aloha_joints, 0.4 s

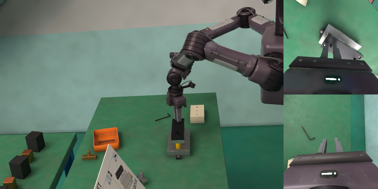R joints 102 52 -110 100 -54 -22 -72, 627 -250 157, 58 -3 -81, 34 -90 28, 26. L joints 116 10 -131 91 -54 25 -148, 510 59 112, 0 0 -100, -67 74 0, 15. Torso joints 767. Base. Camera -62 1782 1053, 36 -84 -41, -93 -35 -9
[2.021, 0.181, -2.285, 1.584, -0.934, 0.434, -2.591, 0.13, 1.786, 0.905, -1.925, 1.744, -0.948, -0.377, -1.253, 0.23, 0.767, 0.000, 0.000, 0.000]

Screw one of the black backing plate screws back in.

[1.930, 0.238, -2.151, 1.556, -1.077, 0.355, -1.946, 0.13, 1.786, 0.905, -1.925, 1.744, -0.948, -0.377, -1.253, 0.23, 0.767, 0.000, 0.000, 0.000]
